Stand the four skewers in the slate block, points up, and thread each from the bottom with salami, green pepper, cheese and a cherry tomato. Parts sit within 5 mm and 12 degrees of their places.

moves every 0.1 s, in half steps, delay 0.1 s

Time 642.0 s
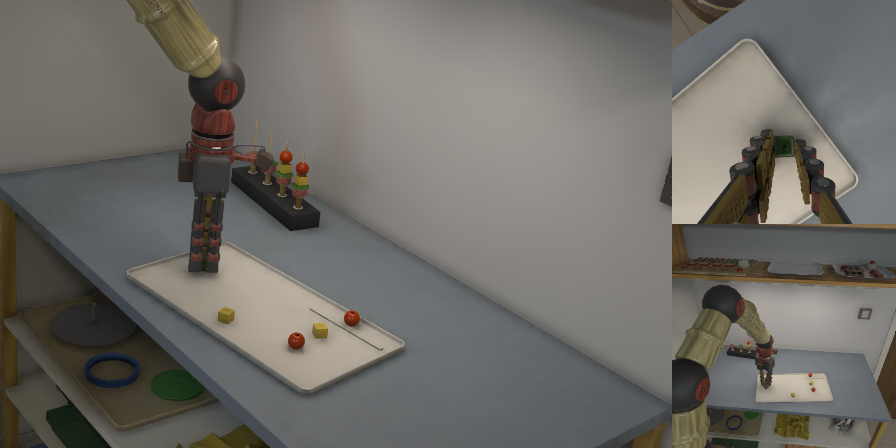C523 R470663587499600500481499598022e405518553

R500460500
R500446504
R500440515
R502446522
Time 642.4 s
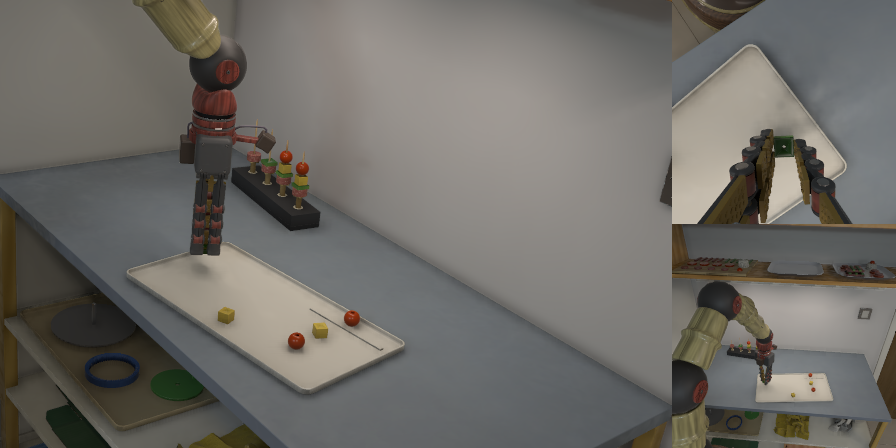C523 R470653589499600501481499598022e401514552

R504462521
R503476514500500500500
R500488506
hold
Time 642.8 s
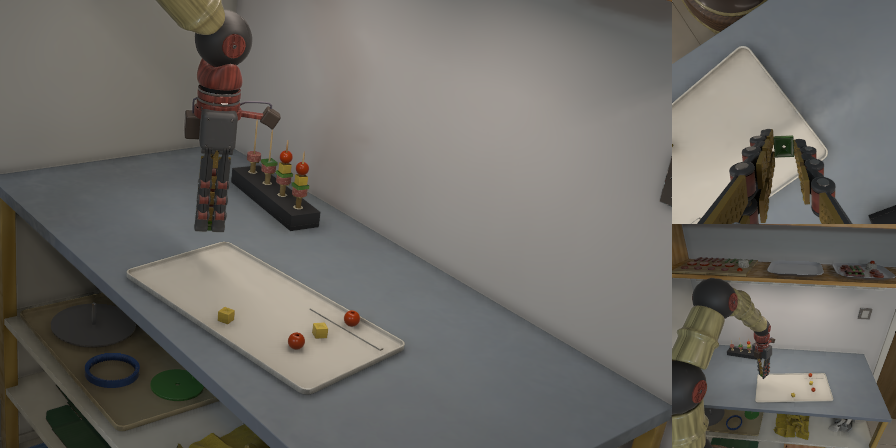C523 R471647593499600500481500598022e399513552

R499496497
hold
R500496500
R497496507500502500500
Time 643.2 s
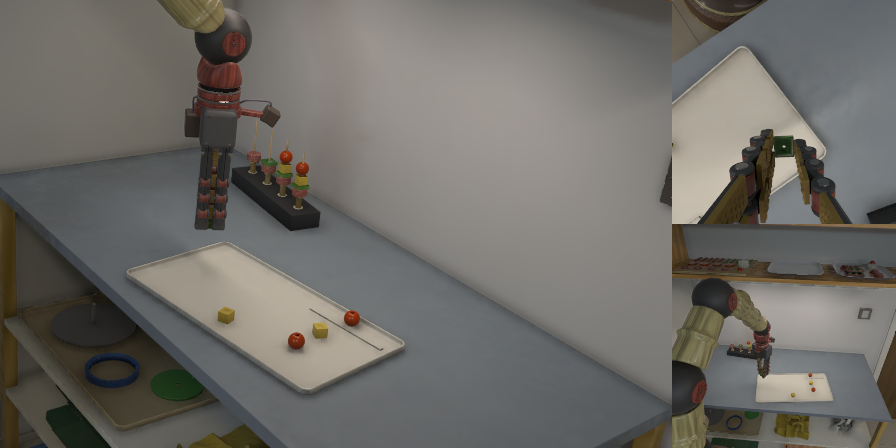C523 R471647593499600500481500598022e399513552

R492496520500506500500
R484492539500512500500
R478488560502518501500
R472484581502522501500
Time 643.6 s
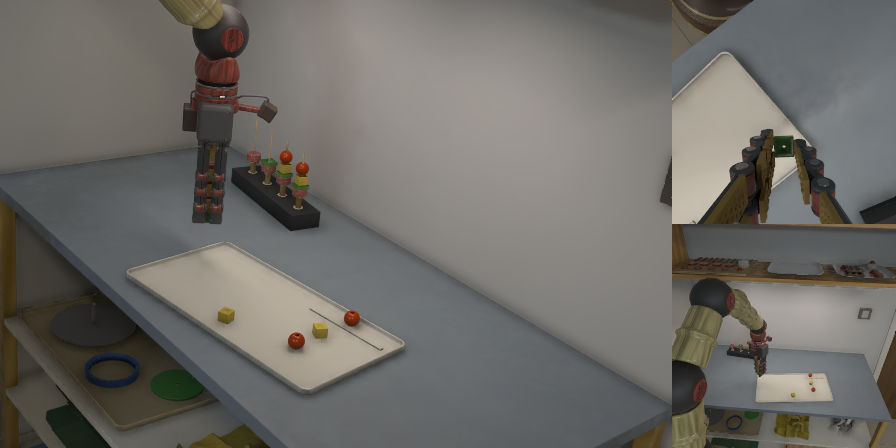C523 R468646601499600500490500599022e398513556

R469484595502526501500
R468484603502528501500
R467484605502528501500
R468482603502528501500
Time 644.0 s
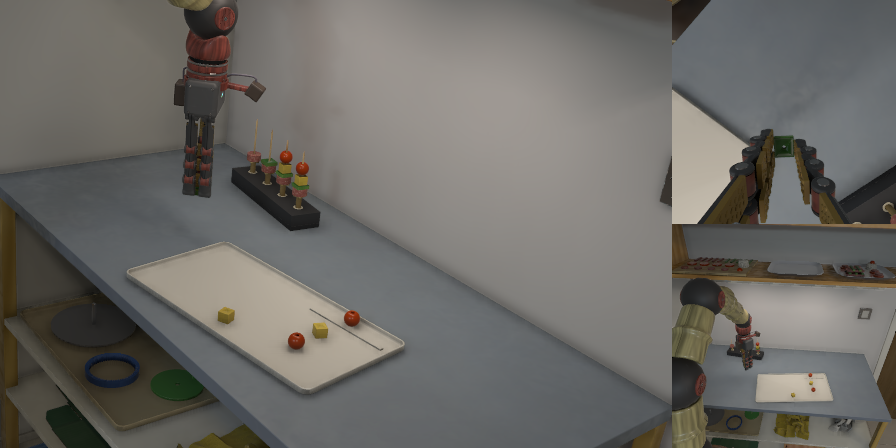C523 R461644623499600500510500600022e396515566

R468482603502528501500
R471480605502528501500
R476480604502528501500
R486476606502532501500
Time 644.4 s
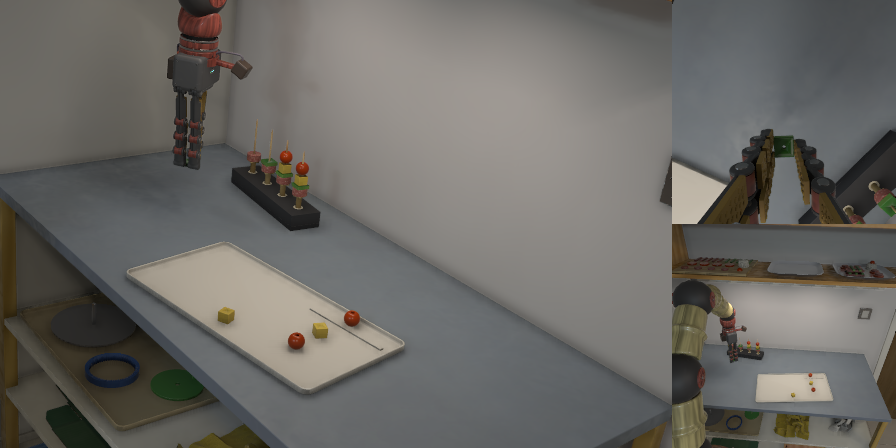C523 R456640646499600500530500595022e395519577

R495474604502534501500
R508470598502536501500
R518468589502538501500
R534466578502538501500
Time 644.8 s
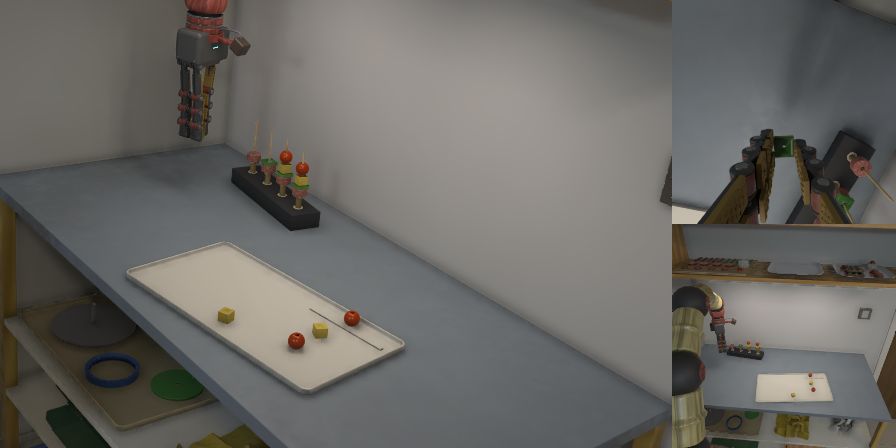C523 R457635668499600500555501584022e398528589

R547466566501538498500
R562464549501538498500
R572464535501538498500
R574466521503532499500
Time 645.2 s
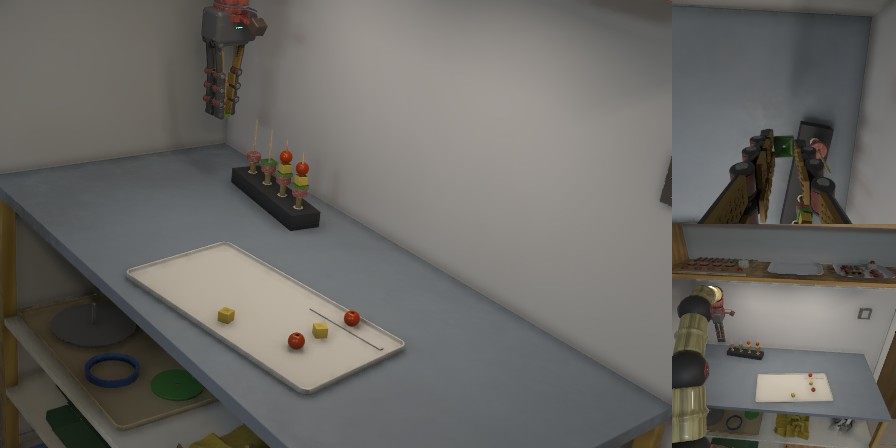C523 R469628680499600500576501565022e406541598

R566472511503526499500
R549478502501518498500
R529486497501510498500
R512492496501504498500
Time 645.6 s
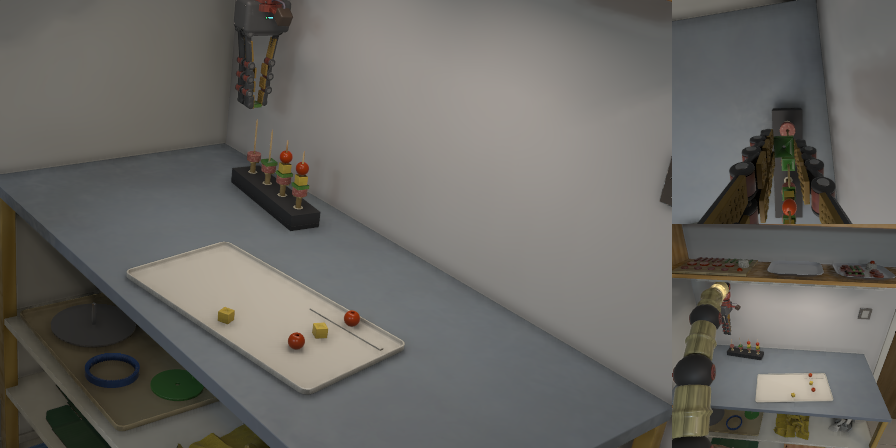C523 R480624682499600500585500553022e412550601

hold
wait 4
R498496495
hold
hold
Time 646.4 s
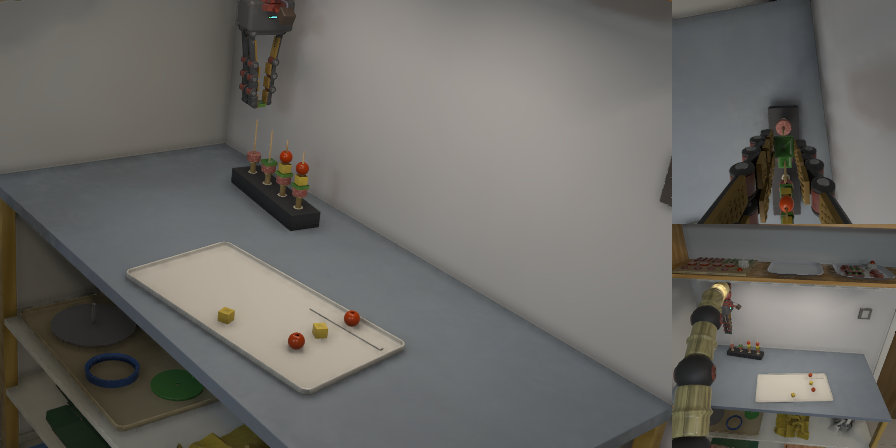C523 R481624682500600500585500553022e413551601

hold
R499504493
R500514489
R503522488
R501522492
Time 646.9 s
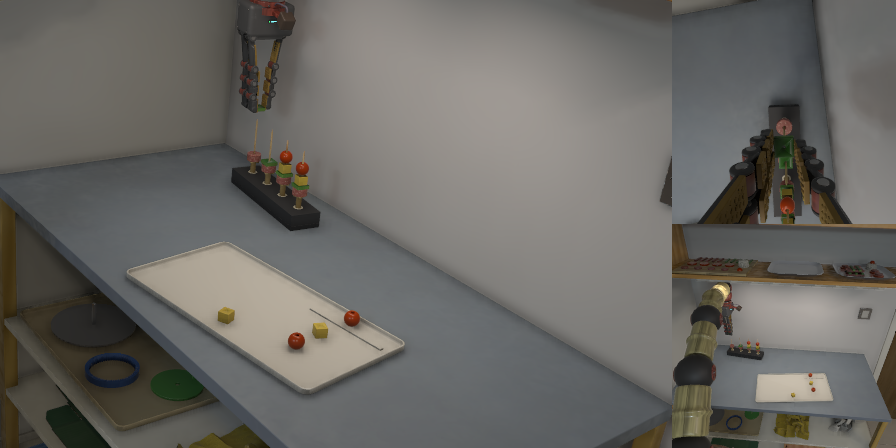C523 R481627681500600500585500553022e413550600

R499522493
R498520495
R497526497
R499536497
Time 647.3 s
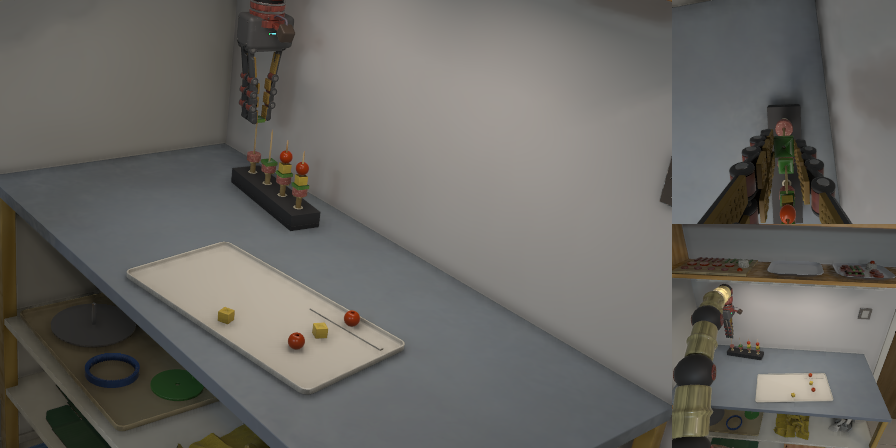C523 R481632680500600501585500553022e413551600

R499554497
R498562495
R498558495
R498544495
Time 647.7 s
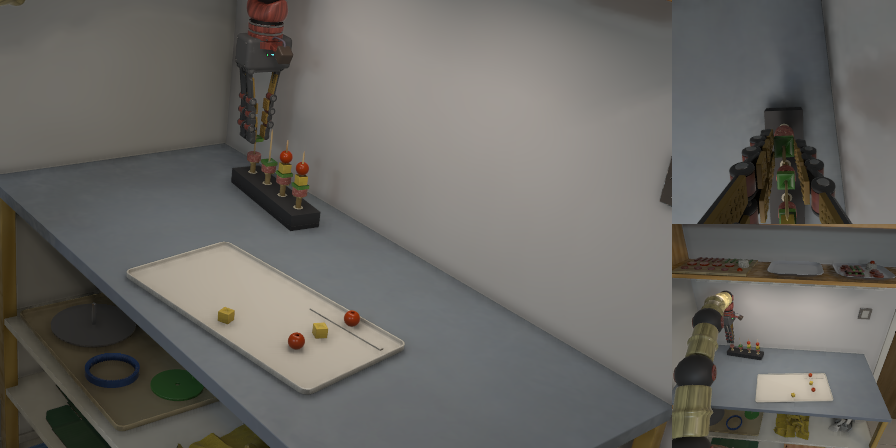C523 R481643680500600500585500553022e414555601

R497530497
R497520497500500500511
R497508497
R498500495
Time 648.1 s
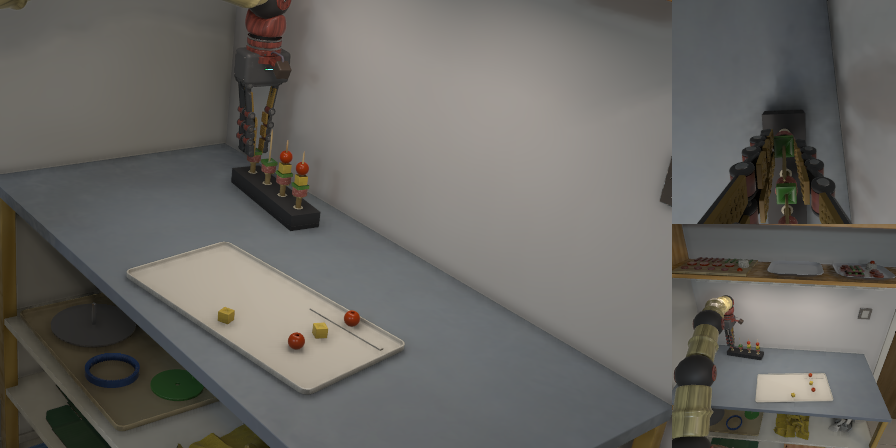C523 R481647680500600501585500553022e414556601

R498496495
R498494495
R499492497
R499490497
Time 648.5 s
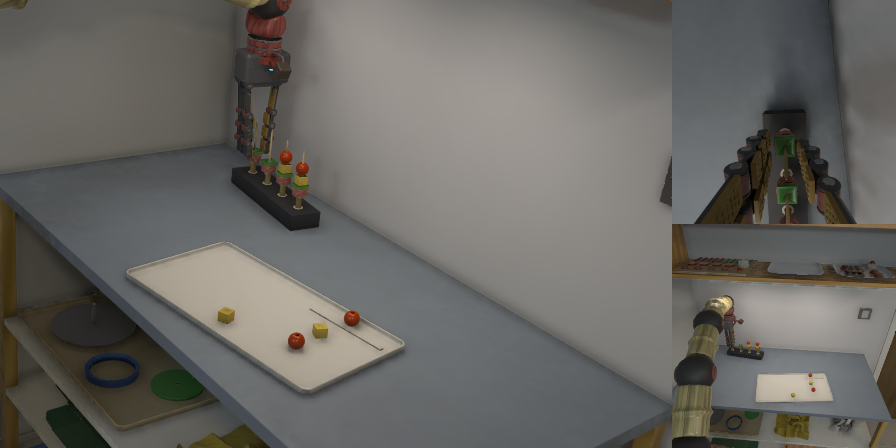C523 R481647680500600500585500553033e414556601

hold
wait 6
R499494497
hold
hold
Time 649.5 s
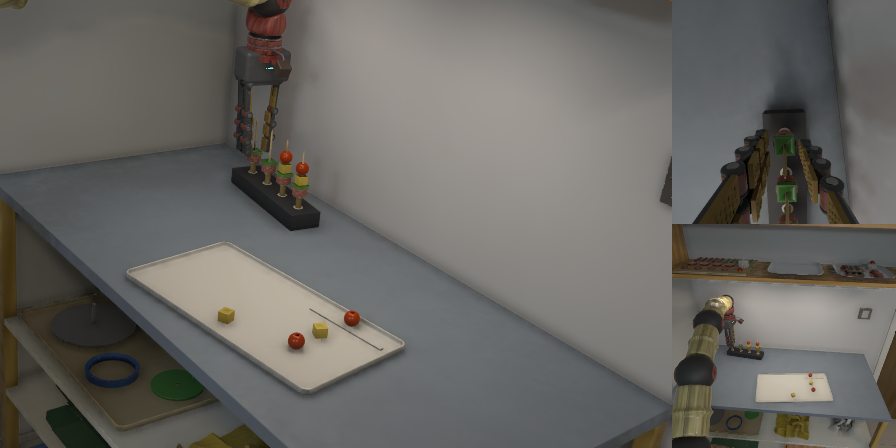C523 R482646680500600500585500553033e414556601

hold
R497486497
R497472497
R499450497
R499432497
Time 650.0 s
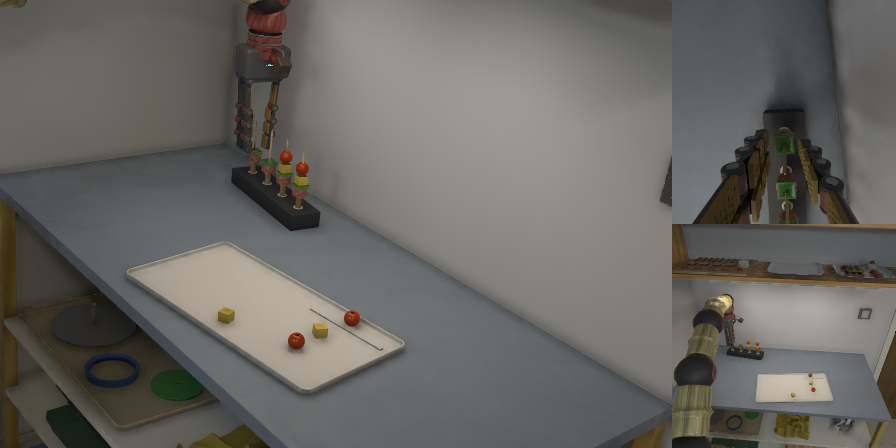C523 R481643680500600500585500553033e413554601

R497420497
R491424494500502500500
R483446493502506501500
R471472491502510501494
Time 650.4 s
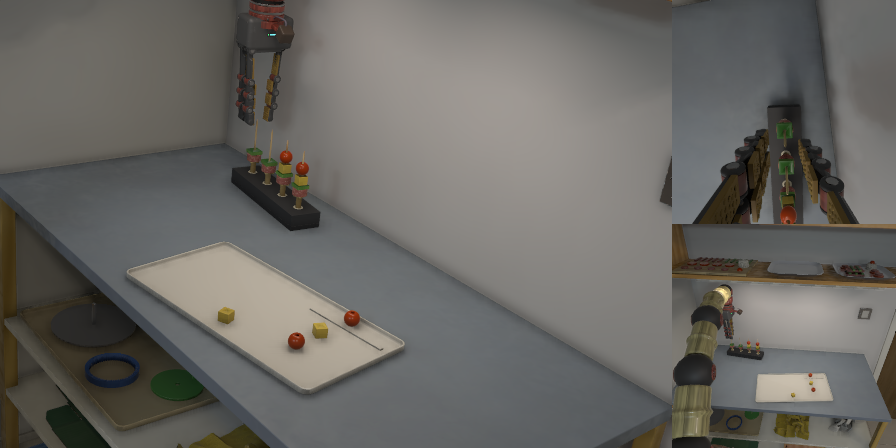C523 R481628680500600501585500552033e412548599

R454502486504518500500
R440522483509526499500
R442532468511532500500
R458532455511536500500
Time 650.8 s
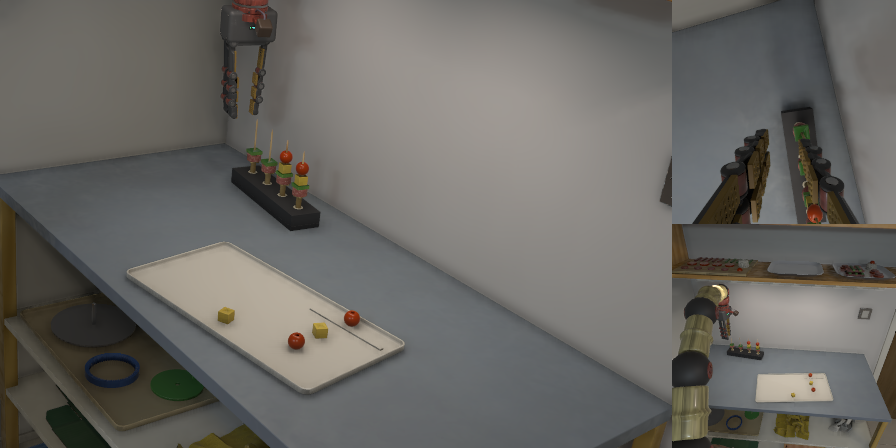C523 R471630678501600505592497538033e404535593

R478530437511538500500
R494528422511536500500
R511522408511534500500
R524516397509534499500
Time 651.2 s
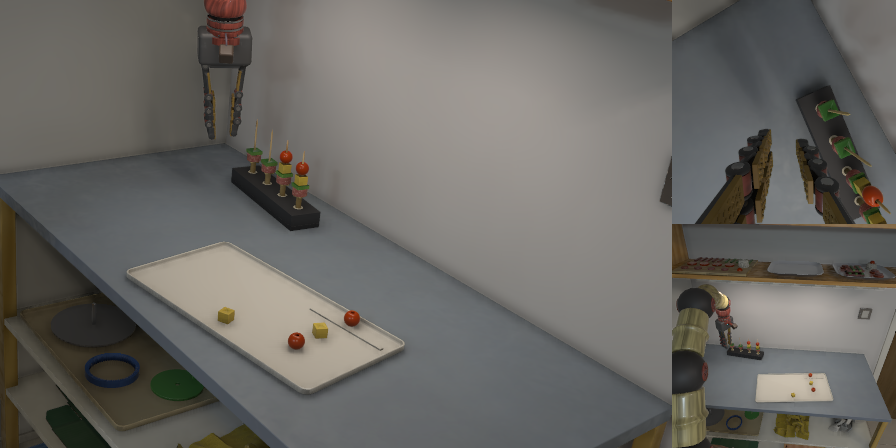C523 R467638664504599513599494512027e400524581

R534512393508532501500
R538510394506530500500
R541508396507530499500
R541508396508532497500
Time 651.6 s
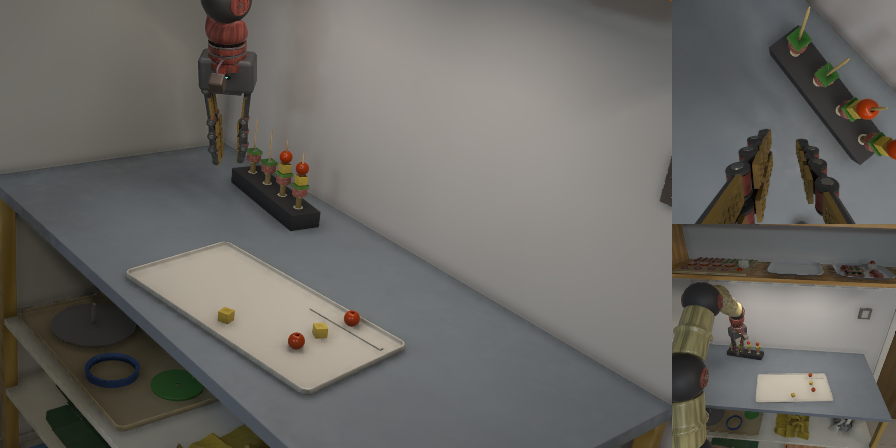C523 R474641642508598518599494488027e400518568

R541508396507534499500
R541508396507534499500
R543508397507534499500
R544508395506534496500
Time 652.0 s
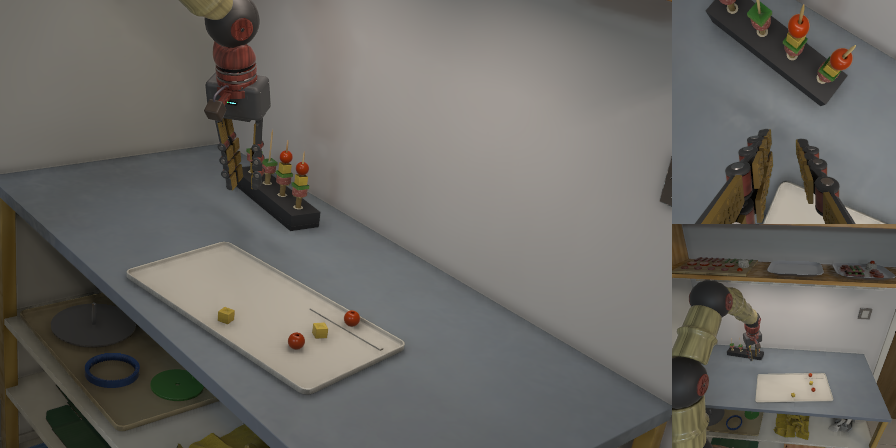C523 R483644620514597522593495463027e401515557

R542508394506536496500
R541506396506534496500
R541506396506534496500
R541508396506534496500
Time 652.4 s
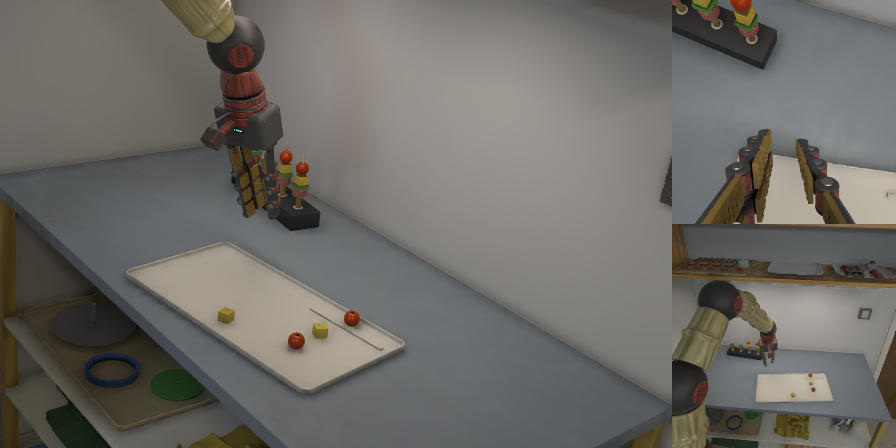C523 R493646598522595522580495441027e402514547

R541510396505534498500
R543508397505536498500
R542508394506536496500
R542508394506534496500
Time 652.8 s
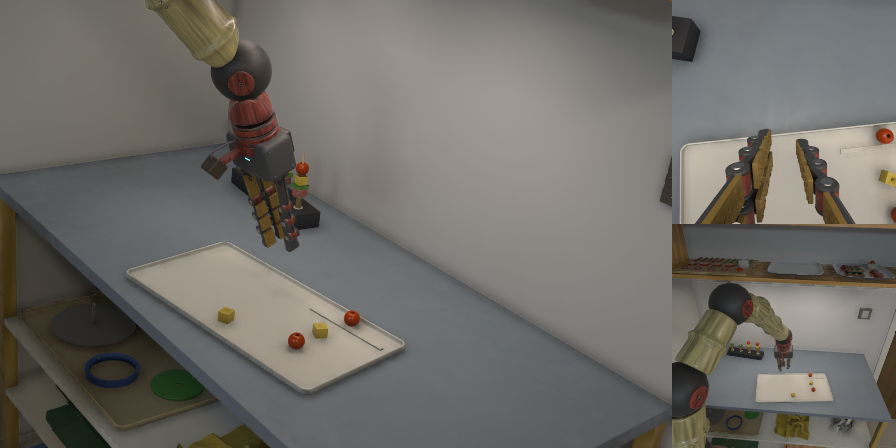C523 R502648576529593520562498422027e405515539

R541508396504534495500
R542508400504534495500
R535508413504530495500
R527506427502524494500
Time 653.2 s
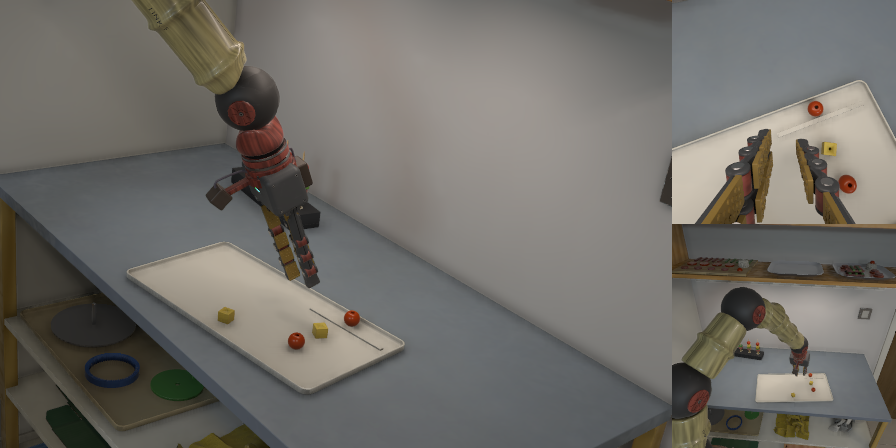C523 R511650554536592517541500409027e409517531

R517502451501516496500
R509500471501510498500
R504498489
R500496496498502499500
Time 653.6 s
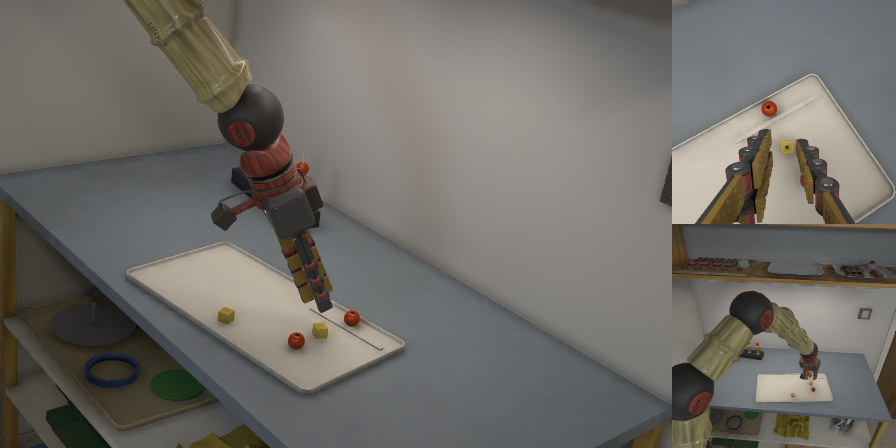C523 R515652544540591514531501405027e410517529

hold
R497496501
R499498502
R499508502
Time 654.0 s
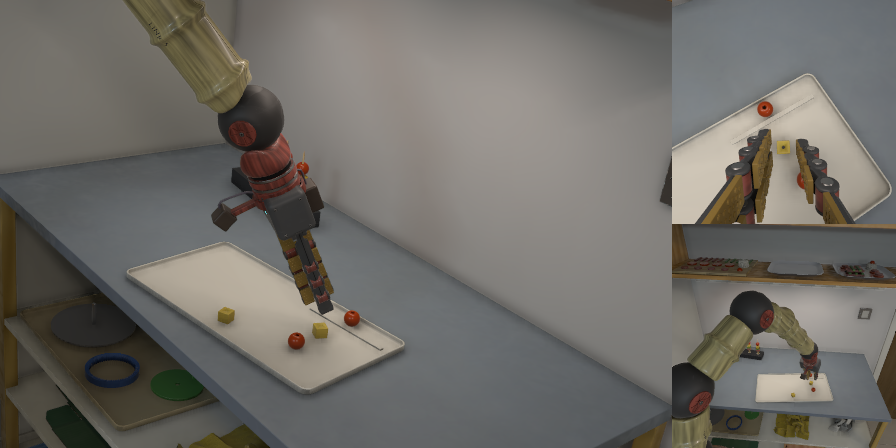C523 R515652544540591513531500405027e410517529

R499518502
R497532501
R497540501
R497538501
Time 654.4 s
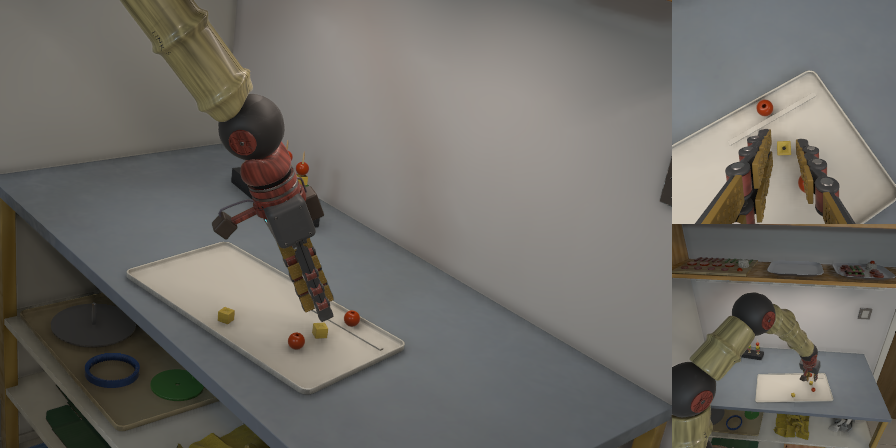C523 R515657545540591513531500405027e413521529

R497524501
R498510499
R498500499
hold
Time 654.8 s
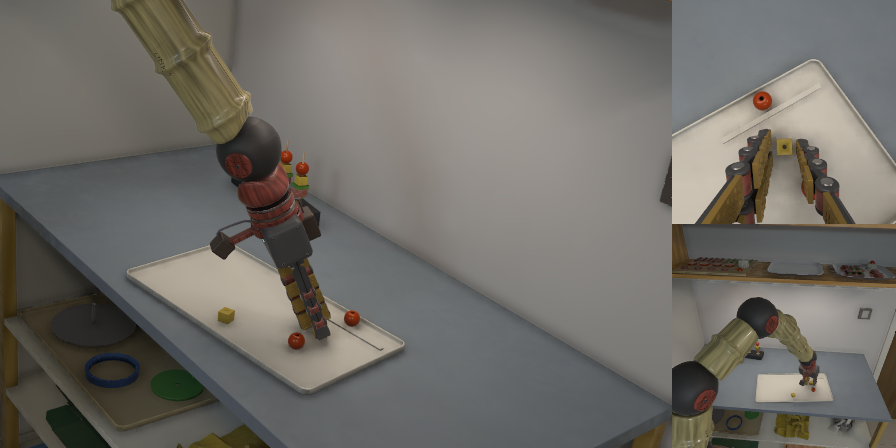C523 R515662545540591513531500405027e415523529

R498500499500500500484
hold
hold
hold
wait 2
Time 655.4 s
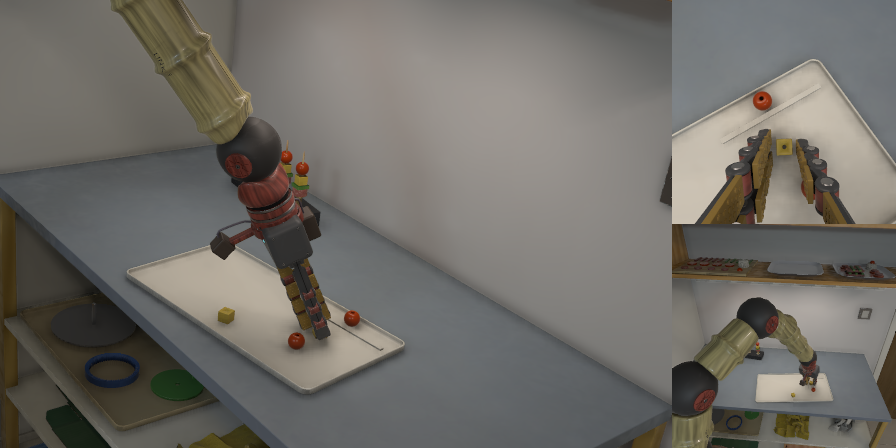C523 R515662545540591514531501405023e415523529

R498498499
hold
hold
hold
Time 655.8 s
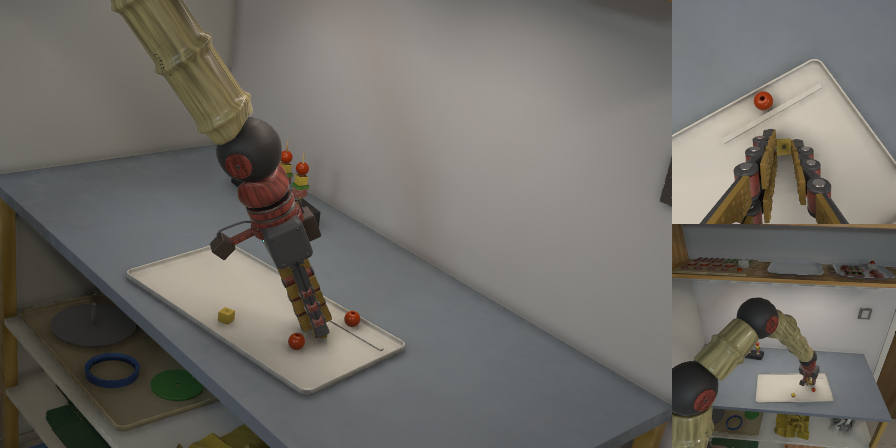C523 R515662545540591513531500405016e415523530

R498490499
R498478499
R497458501
R497444507
R495440517
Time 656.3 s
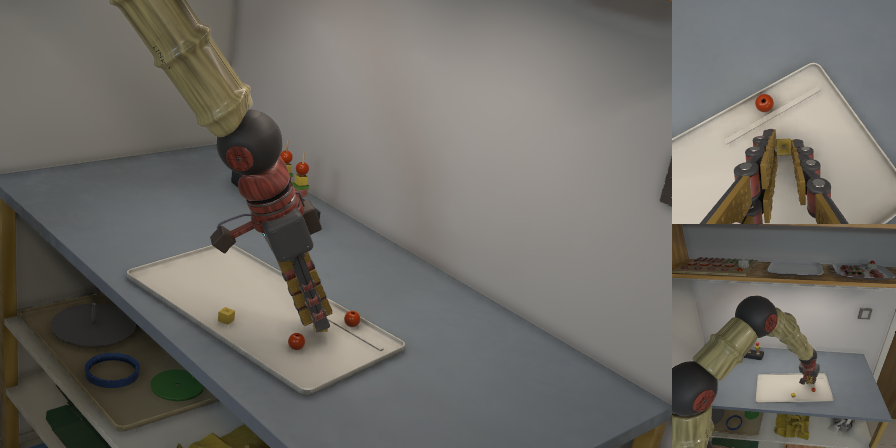C523 R515657545540591513531500405016e411519529

R494446526
R495460524
R494474515
R495488507
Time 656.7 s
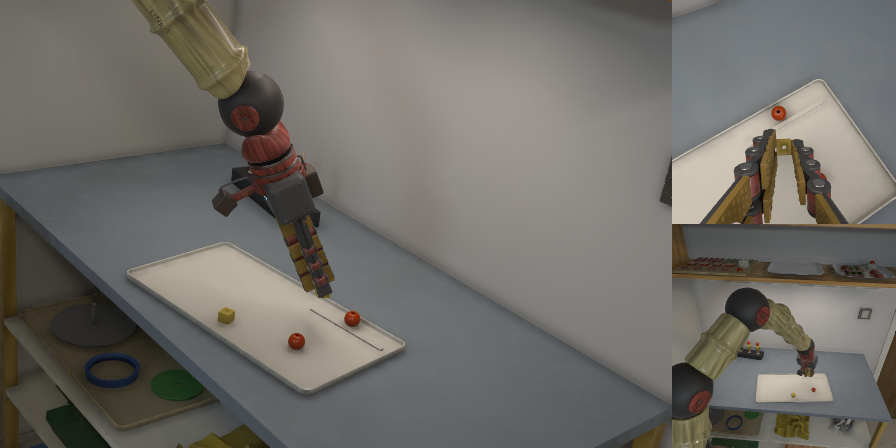C523 R514647550540591513531500405016e408515531

hold
hold
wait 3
R499496502
hold
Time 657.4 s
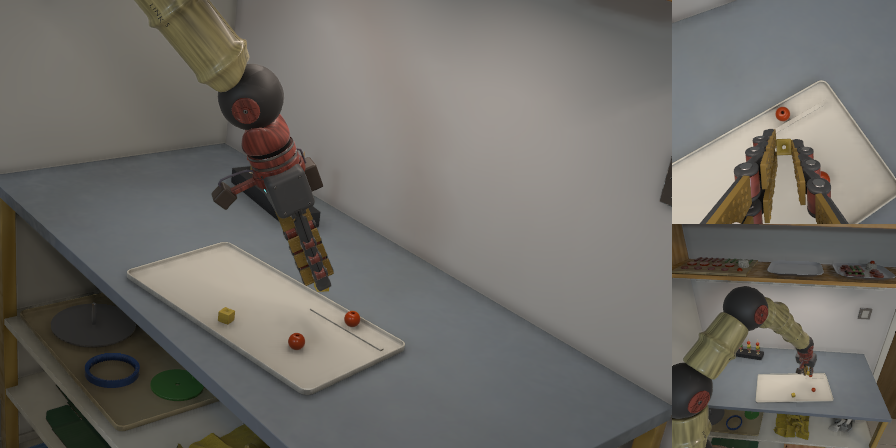C523 R514647550540591513531500405016e407514531

hold
hold
R496496509
R494492521503498499500
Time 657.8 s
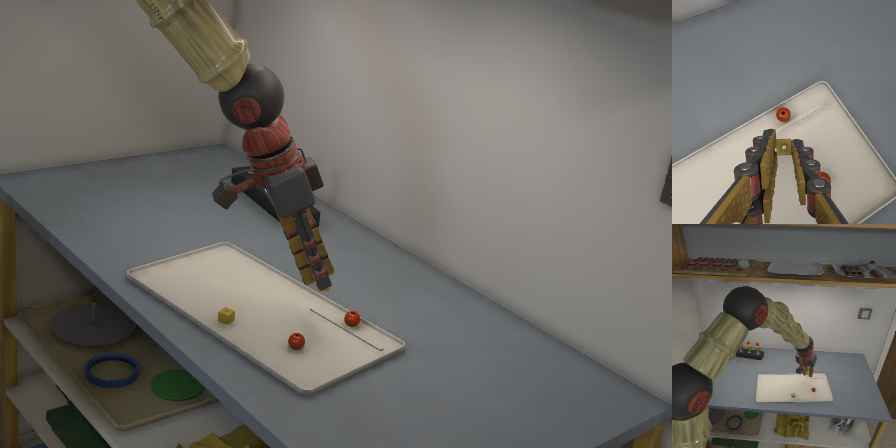C523 R514647551540591513531500405016e407514532

R488488541
R483484558502496501500
R480480578501494503500
R478476593501494503500
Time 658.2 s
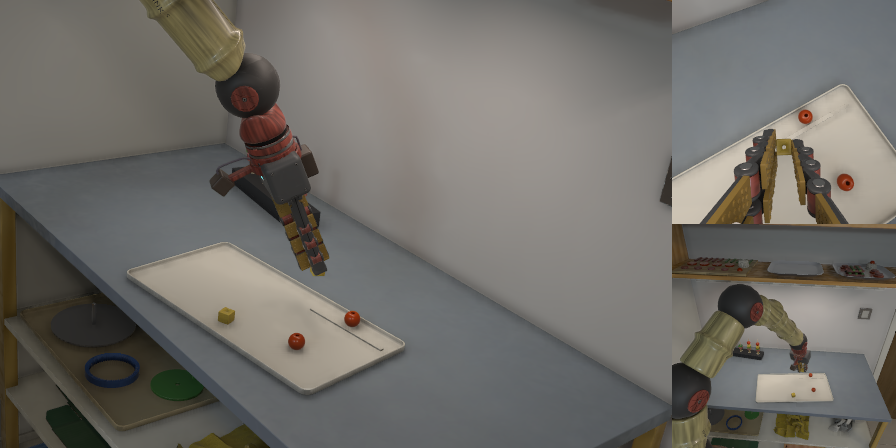C523 R511644563539591515533502406016e405513536

R475474600501494503500
R475474602502494501500
R475474602504494501500
R475476602504492501500
